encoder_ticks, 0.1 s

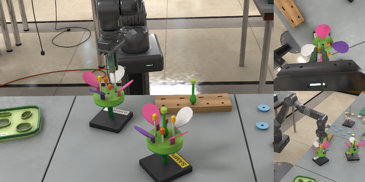R joints 5 41 60 0 78 -64, 644 -113 222, 0 0 -100, 86 -51 0, 13. Torso joints 481. Camera 1963 -106 878, -87 5 -50, 9 99 -6
2100,2518,2734,2045,2939,1319,13,481

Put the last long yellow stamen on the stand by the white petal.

2100,2520,2741,2045,2929,1320,10,481
